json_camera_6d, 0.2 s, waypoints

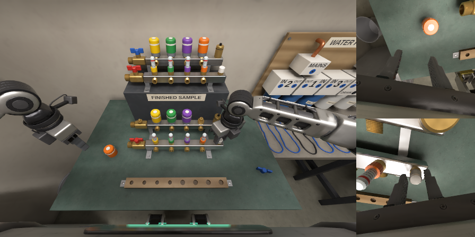R 179 89 505, 0 64 77, 91 -32 27, 32. L -352 89 420, 0 64 77, 91 32 -27, 51. Base. Head 0 50. Camera 1331, 0 -64 -77
{"right": {"position": [0.179, 0.089, 0.505], "rotation": [-0.423, -0.697, 0.579, 0.906, -0.324, 0.271], "gripper": 0.032}, "left": {"position": [-0.352, 0.089, 0.420], "rotation": [0.422, -0.695, 0.582, 0.907, 0.323, -0.272], "gripper": 0.051}, "base": [0.000, 0.000, 0.000], "head": [0.000, 0.874]}

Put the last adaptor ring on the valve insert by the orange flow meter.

{"right": {"position": [0.187, 0.079, 0.485], "rotation": [-0.423, -0.694, 0.582, 0.906, -0.327, 0.269], "gripper": 0.035}, "left": {"position": [-0.352, 0.089, 0.420], "rotation": [0.422, -0.695, 0.582, 0.907, 0.323, -0.272], "gripper": 0.051}, "base": [0.000, 0.000, 0.000], "head": [-0.001, 0.871]}
